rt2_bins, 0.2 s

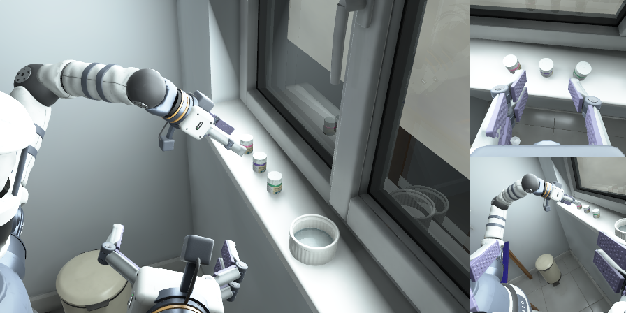R 265 -106 234, 21 95 -24, 89 -29 -36, 120. L 477 269 105, 71 9 -70, 12 -99 -1, 58. Camera 192 -515 644, 29 77 -57, 93 -35 -1

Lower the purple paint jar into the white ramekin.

0 128 128 128 128 128 128 0 142 131 115 130 112 130 131
